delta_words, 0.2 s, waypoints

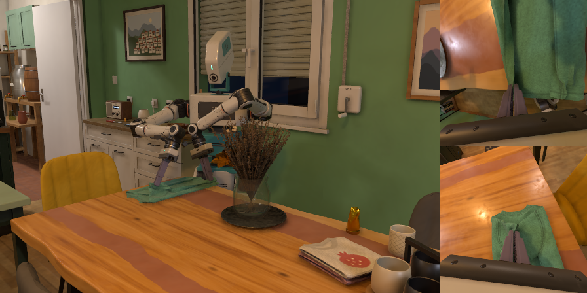R -288 524 1737, -34 85 -41, -44 24 86, 4. L -51 548 1899, 28 91 -29, -62 41 67, 4. Base. Camera 1342, 0 20 98, 100 0 0

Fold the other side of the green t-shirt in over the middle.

R left 8 down 6 away 8 cw 3 close 1 L left 4 down 2 away 5 tipnear 1 tipright 1 close 1 B500500500
